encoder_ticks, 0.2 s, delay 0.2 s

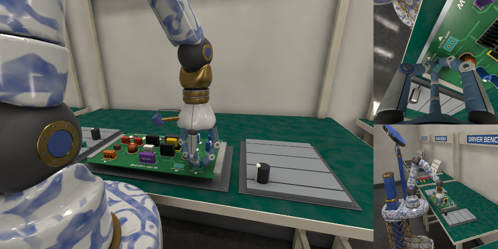R joints -20 10 -25 135 5 38 -30, 363 -25 53, -3 -2 -100, 93 36 -3, 13, tips 0 -9 143, 16 6 145, -16 6 145. Torso joints 478. Base. Camera 10 -267 299, 75 58 -33, 60 -80 -4
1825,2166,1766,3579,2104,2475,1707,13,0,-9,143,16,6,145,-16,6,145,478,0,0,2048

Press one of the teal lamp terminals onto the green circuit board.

1833,2187,1772,3584,2120,2452,1693,0,0,4,135,-13,-5,125,14,-5,126,478,0,0,2048
